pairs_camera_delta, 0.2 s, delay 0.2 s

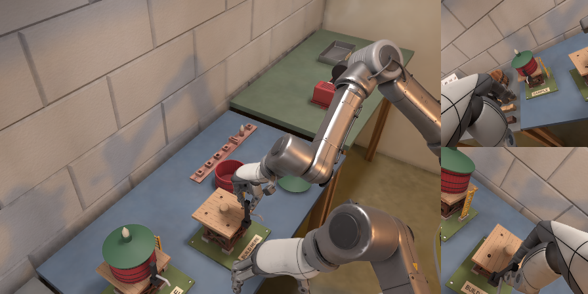R 72 151 999, 6 79 61, -81 -32 49, 0, tips 17 39 134, 18 61 135, 7 48 68, -11 47 60. L 98 252 693, 1 77 64, 97 15 -19, 104, tips 9 10 133, 25 -112 135, 6 -113 135, -11 -113 131. Base. Camera 969, -1 -77 -64

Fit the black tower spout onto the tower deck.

R: position x=+0 y=+0 z=+1 rotation rx=+1.0 ry=-0.2 rz=+1.0 grip=+1 thumb thumb_x=+2 thumb_y=+15 thumb_z=-5 index index_x=+3 index_y=-15 index_z=-6 middle middle_x=+0 middle_y=+0 middle_z=+0 ring ring_x=+0 ring_y=+0 ring_z=+0 | L: position x=+0 y=+0 z=+0 | base forward=+0 left=+0 turn_left=+0.0
